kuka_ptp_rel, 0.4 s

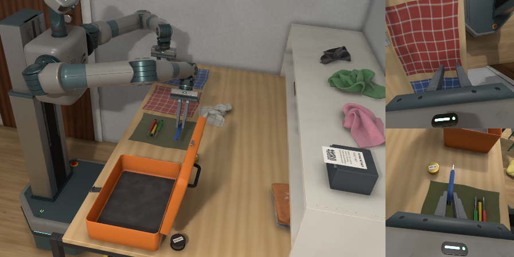R joints 103 -1 -115 77 -82 102 -17, 624 -55 78, 1 -57 -82, -100 0 -1, 17. L joints 81 71 -72 131 94 -98 -30, 438 364 97, 0 -1 -100, -100 0 0, 36. Torso joints 588. Base. Camera 875 -1472 1068, -11 81 -57, 98 18 6

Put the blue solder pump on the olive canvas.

R: PTP_REL {A1 2.40, A2 -4.76, A3 -1.14, A4 6.71, A5 6.21, A6 -2.84, A7 9.78}
R: GRIP(0.0)
L: PTP_REL {A1 0.01, A2 -0.05, A3 0.00, A4 -0.01, A5 0.00, A6 -0.03, A7 0.03}
